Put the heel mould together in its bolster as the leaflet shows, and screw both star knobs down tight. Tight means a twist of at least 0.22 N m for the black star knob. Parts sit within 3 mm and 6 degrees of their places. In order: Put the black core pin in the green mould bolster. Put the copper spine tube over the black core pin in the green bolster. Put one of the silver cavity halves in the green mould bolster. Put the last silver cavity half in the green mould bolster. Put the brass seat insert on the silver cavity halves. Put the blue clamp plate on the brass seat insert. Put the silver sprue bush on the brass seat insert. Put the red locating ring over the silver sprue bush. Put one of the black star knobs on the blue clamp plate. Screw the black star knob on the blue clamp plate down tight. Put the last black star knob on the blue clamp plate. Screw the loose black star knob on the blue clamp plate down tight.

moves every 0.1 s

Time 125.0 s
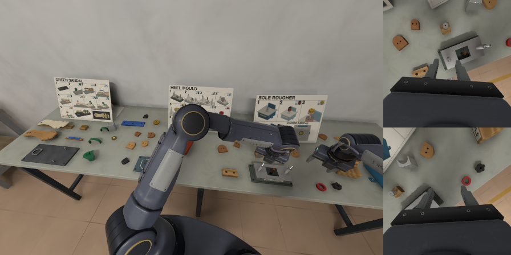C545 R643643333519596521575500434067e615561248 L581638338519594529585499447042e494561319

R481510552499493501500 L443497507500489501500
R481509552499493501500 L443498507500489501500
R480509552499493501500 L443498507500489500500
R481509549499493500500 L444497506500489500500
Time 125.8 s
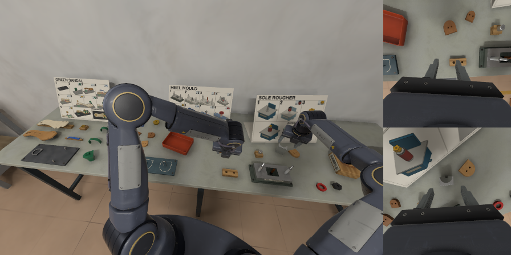C545 R631651369513597520585500447067e614580280 L533637344508594533597500477042e460545313

L445497506500489500500
L444498507500489500500
L445498507500489501500
L444498506500489501500
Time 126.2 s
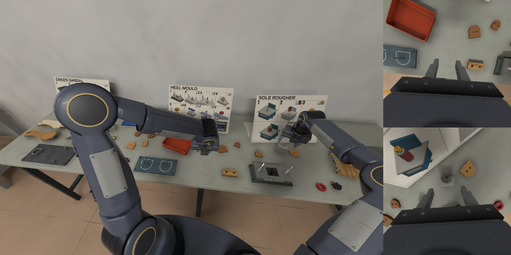C545 R631651369513597520585500447067e614580280 L510636348502594534600500493042e445540305

L445497506500489500500
L444497506500489500500
L443497507500489501500
L445498506500489501500
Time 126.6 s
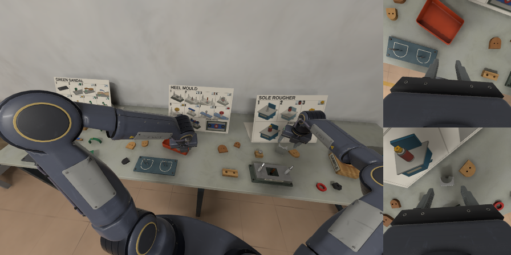C545 R631651369513597520585500447067e614580280 L486635351497594534600500509042e435537293

L445498506500489500500
L447497506500489500500
L455497505500491500500
L467498503500493501500
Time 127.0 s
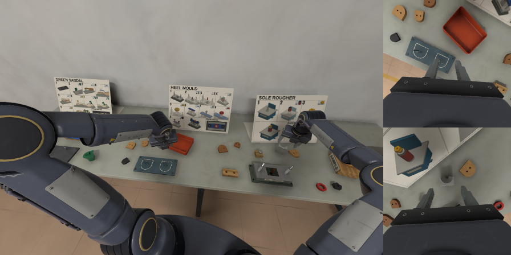C545 R631651369513597520585500447067e614580280 L465634354492594533597499524042e430536282

R500499499 L482499501
hold
hold
hold
hold
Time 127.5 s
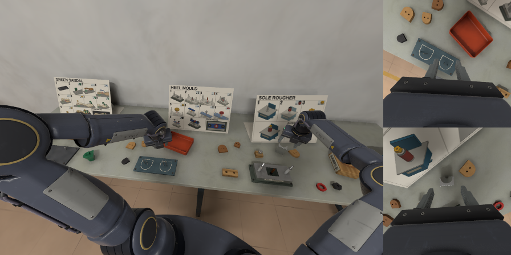C545 R631651369513597520585500447067e614580280 L460634355490594533596501527042e429536281

hold
R500499499 L501500499
R501499499
hold
hold
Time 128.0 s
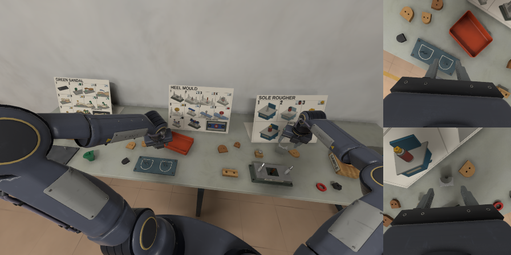C545 R631651369513597520585500447067e614580280 L461634355490594533596501527042e429536281

hold
R500512502
R501525505
R503530506
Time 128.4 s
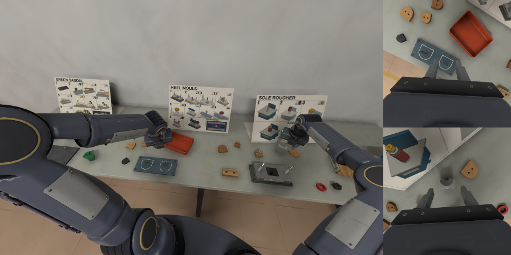C545 R632658370513597520585500447067e614583282 L461634355490594533596501527042e429536281

R503526505
R502524505
R502521504
R501512502
